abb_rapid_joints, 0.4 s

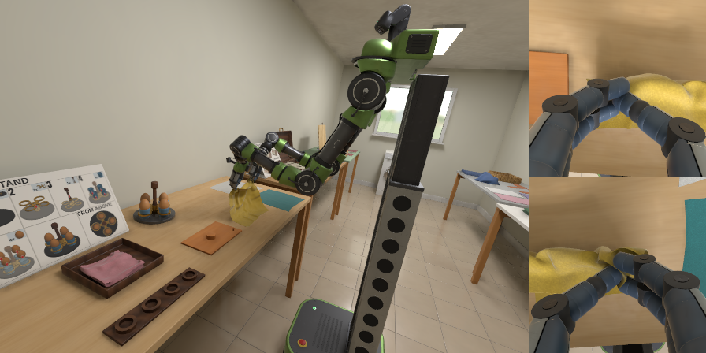R joints -15 17 96 34 -86 109, 601 -27 1002, 24 0 -97, -5 -100 -1, 0, tips 0 -5 145, 12 5 148, -12 6 146. L joints -1 17 94 40 -96 94, 614 139 992, 24 0 -97, -3 -100 -1, 0, tips 0 4 144, 12 1 146, -12 -5 146. Torso joints 728. Base. Camera 26 1184 1381, 37 -89 -26, -91 -41 11
T_ROB_R: MoveAbsJ [-14.9,17.1,95.6,34.4,-86.3,109.0], vmax, fine, tool0;
T_ROB_R: g_MoveTo 0.0;
T_ROB_R: Set_thumb [0.0,-5.0,145.3];
T_ROB_R: Set_index [11.5,4.8,147.7];
T_ROB_R: Set_middle [-11.5,6.3,146.3];
T_ROB_L: MoveAbsJ [-1.4,17.0,94.2,39.8,-95.5,94.2], vmax, fine, tool0;
T_ROB_L: g_MoveTo 0.0;
T_ROB_L: Set_thumb [0.0,4.1,144.0];
T_ROB_L: Set_index [11.5,1.4,145.6];
T_ROB_L: Set_middle [-11.5,-4.6,146.0];
Set_torso [727.8];
Set_base [0.0,0.0,0.0];

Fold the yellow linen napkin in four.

T_ROB_R: MoveAbsJ [-13.6,23.5,91.8,35.0,-89.4,108.7], vmax, fine, tool0;
T_ROB_R: Set_thumb [0.0,19.6,131.0];
T_ROB_R: Set_index [11.5,-17.3,136.0];
T_ROB_R: Set_middle [-11.5,-12.5,137.0];
T_ROB_L: MoveAbsJ [-1.5,22.8,90.9,39.8,-97.0,96.4], vmax, fine, tool0;
T_ROB_L: g_MoveTo 0.5;
T_ROB_L: Set_thumb [0.0,-17.1,131.4];
T_ROB_L: Set_index [11.5,17.2,136.4];
T_ROB_L: Set_middle [-11.5,13.7,136.8];
Set_base [0.0,-0.1,0.0];
